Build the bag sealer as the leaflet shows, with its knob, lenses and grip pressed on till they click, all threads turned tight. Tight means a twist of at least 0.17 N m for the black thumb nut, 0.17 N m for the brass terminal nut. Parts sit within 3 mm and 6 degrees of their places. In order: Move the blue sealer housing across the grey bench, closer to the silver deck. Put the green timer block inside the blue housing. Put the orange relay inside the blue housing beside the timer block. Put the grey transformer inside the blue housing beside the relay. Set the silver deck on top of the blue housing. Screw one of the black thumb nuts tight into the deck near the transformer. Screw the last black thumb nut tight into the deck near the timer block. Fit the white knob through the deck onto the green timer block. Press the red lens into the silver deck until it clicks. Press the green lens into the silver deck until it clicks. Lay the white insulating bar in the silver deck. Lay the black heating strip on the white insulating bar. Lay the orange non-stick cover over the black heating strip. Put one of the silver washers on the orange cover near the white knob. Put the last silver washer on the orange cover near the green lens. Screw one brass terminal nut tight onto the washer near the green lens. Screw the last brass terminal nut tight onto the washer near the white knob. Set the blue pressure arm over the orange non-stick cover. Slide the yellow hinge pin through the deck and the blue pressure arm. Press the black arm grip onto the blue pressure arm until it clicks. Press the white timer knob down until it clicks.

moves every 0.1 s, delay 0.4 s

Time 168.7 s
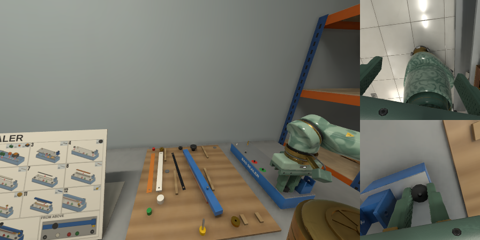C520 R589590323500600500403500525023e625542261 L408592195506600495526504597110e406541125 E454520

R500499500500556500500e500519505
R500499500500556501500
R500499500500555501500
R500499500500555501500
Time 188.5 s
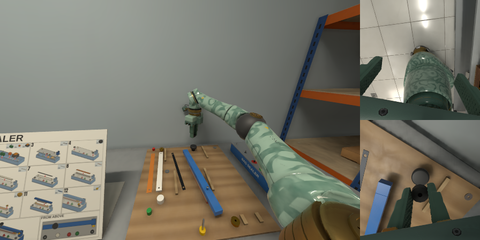C520 R527580401500600501561500579024e565539341 L408592195506600495526503597110e406541125 E454520

R550492496500489500500
R550494496500488500500
R551497496500488499500
R549501496500489499500
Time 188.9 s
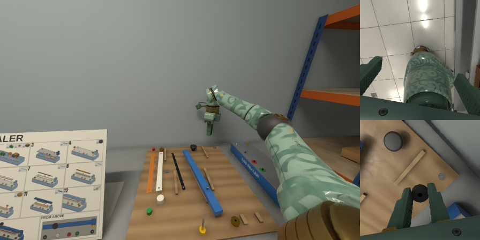C520 R549576399500600501545500589024e580539336 L408592195506600495526503597110e406541125 E454520

R542512497500492499500
R532522498500495499500
R518525499500497500500
R506521499500499500500
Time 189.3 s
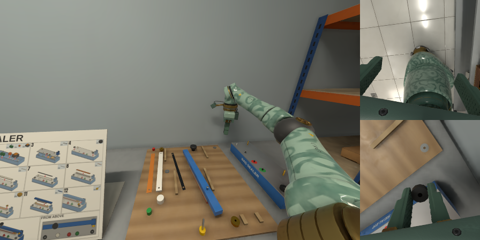C520 R571575397499600500529500596024e590541331 L408592195506600495526503597110e406541125 E454520

R501511499
R500503500
hold
hold
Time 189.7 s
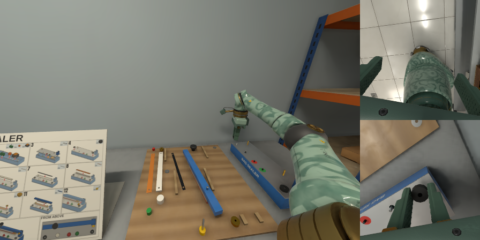C520 R579584397500600500524500597024e594544328 L408592195506600495526504597110e406541125 E454520

R503501499
R507502498
R509502498
R507502498
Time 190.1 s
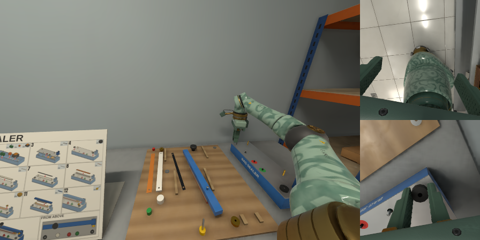C520 R579585397500600500524500597024e595545328 L408592195506600495526504597110e406541125 E454520

R504503499
R502504499
R501505500
R500505500
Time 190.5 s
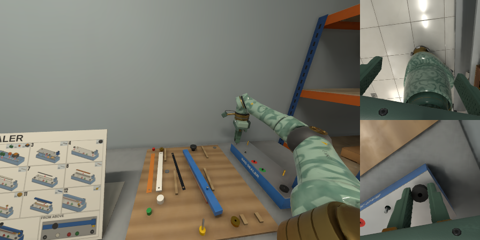C520 R582586396500600500524500597024e596545327 L408592195506600495526504597110e406541125 E454520

R500506500
R500506500
hold
hold
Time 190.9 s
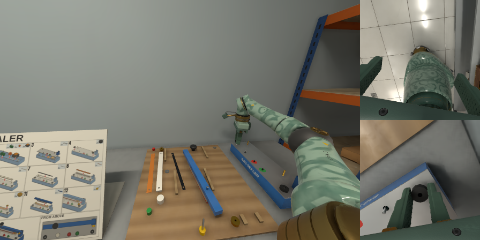C520 R583588396500600500524500597024e596546326 L408593195506600495526503597110e406541125 E454520

hold
R500500500500520500500
R501500500500540500500
R500500500500547500500
R500500500500548500500
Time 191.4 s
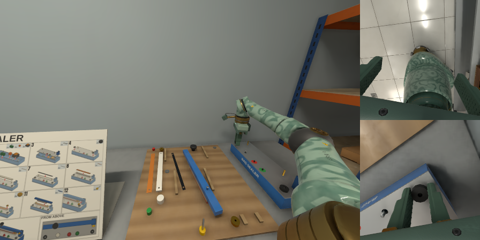C520 R583590396500600500524500597024e597546326 L408592195506600495526503597110e406541125 E454520

R500500500500548501500
R500500500500545501500
R500500500500528501500
R500500500500510501500
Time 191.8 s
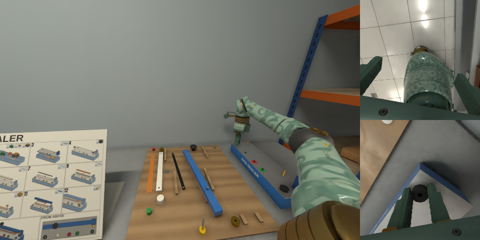C520 R583590396500600500572500569024e597546326 L408592195506600495526503596110e406541125 E454520

hold
hold
R500500500500500501510
R500500500500500501508
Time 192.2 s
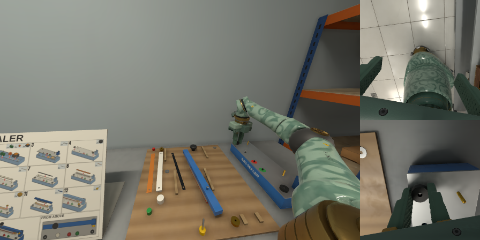C520 R583590396501600500597499524024e597546326 L408592195506600495526503597110e406541125 E454520

hold
hold
R501500499500496500500
R501500500500476500500
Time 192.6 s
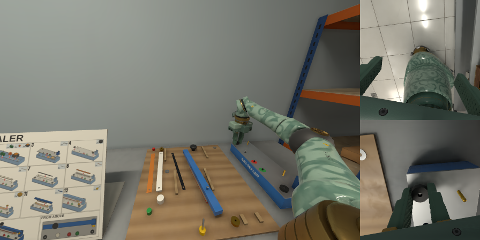C520 R583590396500600500597500523033e597546326 L408592195506600495526504596110e406541125 E454520

R500499500500456500500
R500499500501447499500
R500500499501445499500
R500500499500444500500
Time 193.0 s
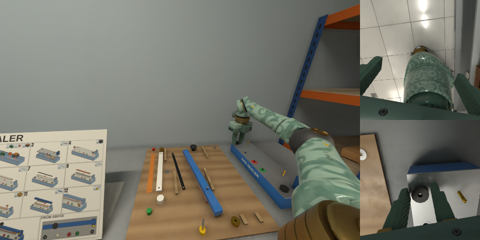C520 R583590396500600500595500530032e597546326 L408592195506600495526504597110e406541125 E454520

R500499500500444500500
R500499500501444500500
R500500500501444499500
R501500500501445499500
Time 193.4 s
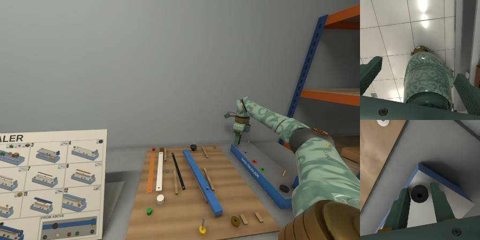C520 R583590396500600500546500589032e597546326 L408592195506600495526504597110e406541125 E454520

R500499500501445500500
R500499499500444500500
R501499499500444499500
R501500500501444500500
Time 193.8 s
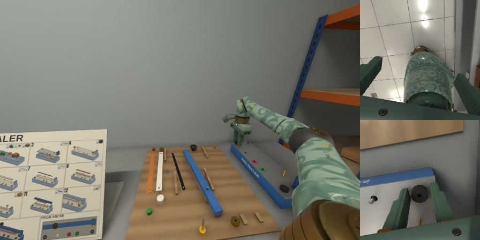C520 R583590396500600500464500593032e597546326 L408592195506600495526504597110e406541125 E454520

R500500500501445500500
R500499500501445500500
R500499500500444500500
R500500499500444499500
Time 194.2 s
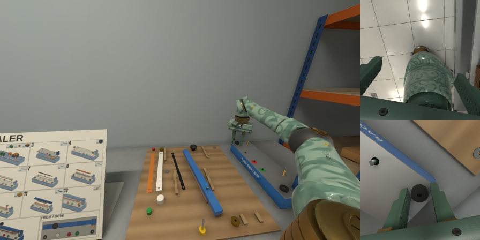C520 R583590396501600500407500536032e597546326 L408592195506600495526504597110e406541125 E454520

R500500499501444499500
R501499500501445500500
R501499500500445500500
R500500500500444500500
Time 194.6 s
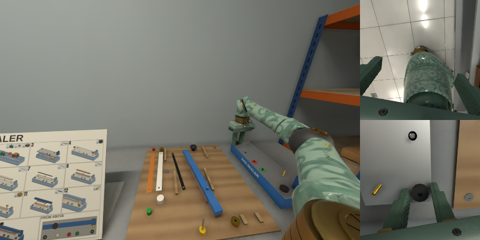C520 R583590396500600500411500455032e596546326 L408592195506600495526504597110e406541125 E454520

R500500500500448500500
R500499499500467500500
hold
hold
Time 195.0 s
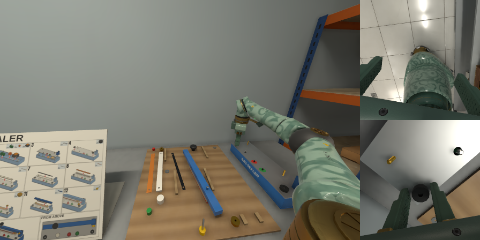C520 R583590396500600500474500404032e597546326 L408592195506600495526504596110e406541125 E454520

R500500500500500500469
hold
hold
hold
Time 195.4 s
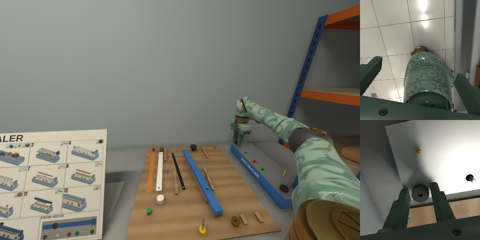C520 R583590396500600500513500401032e597546326 L408592195506600495526504597110e406541125 E454520

R501499500501504500500
R501499500501523500500
R501499500500544500500
R500499500500554500500
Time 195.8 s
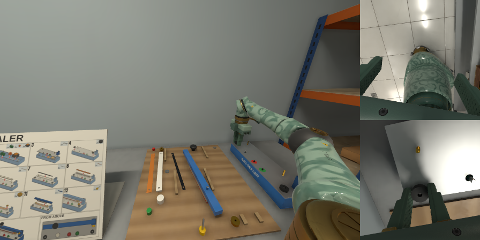C520 R583590396500600500513500401024e596546326 L408592195506600495526503597110e406541125 E454520

R500499500500556500500
R500499500500556501500
R500499500500555501500
R501499500499555501500
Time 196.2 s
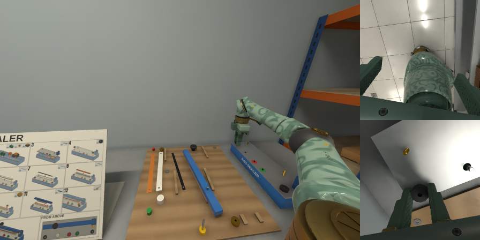C520 R583590396500600500470500405024e597546326 L408592195506600495526504596110e406541125 E454520

R500499500499556501500
R500499500499556501500
R500499500500555501500
R500499500500555501500
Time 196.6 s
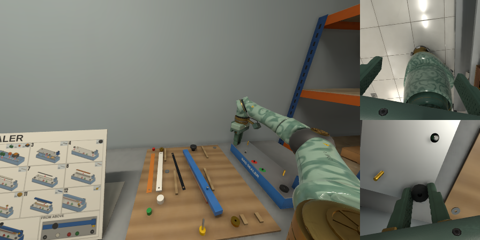C520 R583590396501600501409501459024e597546326 L408592195506600495526504597110e406541125 E454520

R500499500500556501500
R500499500500556501500
R500499500500556501500
R500499500500555501500
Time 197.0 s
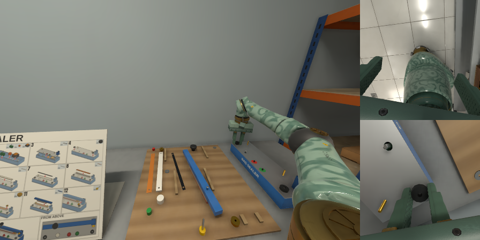C520 R583590396501600500408501540024e597546326 L408592195506600495526504597110e406541125 E454520

R500499500500555501500
R500499500500556501500
R500499500500556501500
R500499500500555501500
